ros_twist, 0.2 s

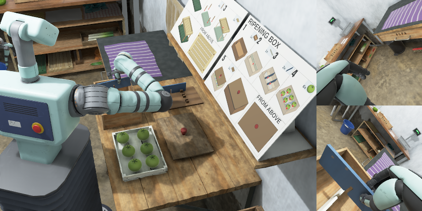R 496 -159 143, 3 -2 -100, 82 58 1, 1, tips 15 34 103, 18 48 103, 4 47 102. L 395 364 257, 0 -1 -100, -100 -9 0, 81, tips 12 8 104, 18 -87 105, 3 -87 106. Base. Camera -846 -709 1149, 75 19 -63, 24 -97 0

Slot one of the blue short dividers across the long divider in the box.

right_twist: {linear: {x: -0.007, y: 0.011, z: -0.026}, angular: {x: 0.04, y: 0.01, z: 0.00}}
right_gripper: {position: 0.000}
right_thumb: {thumb_x: 0.000, thumb_y: 0.000, thumb_z: 0.000}
right_index: {index_x: 0.000, index_y: 0.000, index_z: 0.000}
right_middle: {middle_x: 0.000, middle_y: 0.000, middle_z: 0.000}
left_twist: {linear: {x: 0.000, y: 0.000, z: 0.000}, angular: {x: 0.00, y: 0.00, z: 0.00}}
left_gripper: {position: 0.081}
left_thumb: {thumb_x: 0.000, thumb_y: 0.000, thumb_z: 0.000}
left_index: {index_x: 0.000, index_y: 0.000, index_z: 0.000}
left_middle: {middle_x: 0.000, middle_y: 0.000, middle_z: 0.000}
cmd_vel: {linear: {x: 0.000, y: 0.000}, angular: {z: 0.00}}
